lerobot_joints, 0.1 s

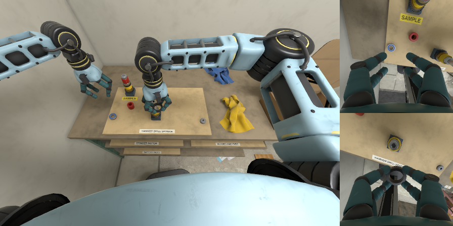R joints 98 19 -93 103 -82 88 -18, 400 1 196, -1 0 -100, 19 -98 0, 22, tips 19 -19 130, 19 19 129, -19 18 130, -19 -19 130. L joints 106 49 -104 94 -80 87 -47, 509 238 206, 0 0 -100, 0 -100 0, 39, tips 18 28 131, 19 -27 131, -19 -27 131, -19 27 131. Torso joints 680. Base. Camera 122 -9 585, 52 -8 -85, -15 -99 0
{"right_j1.pos": 98.3, "right_j2.pos": 18.9, "right_j3.pos": -93.2, "right_j4.pos": 102.8, "right_j5.pos": -82.3, "right_j6.pos": 88.0, "right_j7.pos": -17.6, "right_grip.pos": 20, "right_thumb_x.pos": 19.3, "right_thumb_y.pos": -19.3, "right_thumb_z.pos": 129.6, "right_index_x.pos": 18.6, "right_index_y.pos": 19.1, "right_index_z.pos": 129.5, "right_middle_x.pos": -18.6, "right_middle_y.pos": 18.2, "right_middle_z.pos": 129.7, "right_ring_x.pos": -18.6, "right_ring_y.pos": -18.9, "right_ring_z.pos": 130.1, "left_j1.pos": 106.0, "left_j2.pos": 48.9, "left_j3.pos": -104.2, "left_j4.pos": 93.6, "left_j5.pos": -79.7, "left_j6.pos": 87.4, "left_j7.pos": -46.8, "left_grip.pos": 35, "left_thumb_x.pos": 18.4, "left_thumb_y.pos": 27.7, "left_thumb_z.pos": 131.2, "left_index_x.pos": 18.6, "left_index_y.pos": -27.3, "left_index_z.pos": 131.2, "left_middle_x.pos": -18.6, "left_middle_y.pos": -27.2, "left_middle_z.pos": 130.9, "left_ring_x.pos": -18.6, "left_ring_y.pos": 27.2, "left_ring_z.pos": 131.1, "t1.pos": 679.6, "forward.pos": 0.0, "left.pos": 0.0, "turn_left.pos": 0.0}

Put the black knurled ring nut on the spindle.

{"right_j1.pos": 97.7, "right_j2.pos": 17.9, "right_j3.pos": -92.6, "right_j4.pos": 100.0, "right_j5.pos": -82.7, "right_j6.pos": 88.5, "right_j7.pos": -51.9, "right_grip.pos": 6, "right_thumb_x.pos": 18.6, "right_thumb_y.pos": -12.0, "right_thumb_z.pos": 127.5, "right_index_x.pos": 19.6, "right_index_y.pos": 5.1, "right_index_z.pos": 124.4, "right_middle_x.pos": -17.6, "right_middle_y.pos": 5.2, "right_middle_z.pos": 124.7, "right_ring_x.pos": -17.6, "right_ring_y.pos": -2.9, "right_ring_z.pos": 123.1, "left_j1.pos": 106.0, "left_j2.pos": 48.9, "left_j3.pos": -104.2, "left_j4.pos": 93.5, "left_j5.pos": -79.7, "left_j6.pos": 87.4, "left_j7.pos": -46.9, "left_grip.pos": 34, "left_thumb_x.pos": 18.1, "left_thumb_y.pos": 27.3, "left_thumb_z.pos": 131.4, "left_index_x.pos": 18.6, "left_index_y.pos": -27.4, "left_index_z.pos": 131.1, "left_middle_x.pos": -18.6, "left_middle_y.pos": -27.2, "left_middle_z.pos": 130.8, "left_ring_x.pos": -18.6, "left_ring_y.pos": 27.2, "left_ring_z.pos": 131.0, "t1.pos": 679.5, "forward.pos": 0.0, "left.pos": -0.1, "turn_left.pos": 0.0}
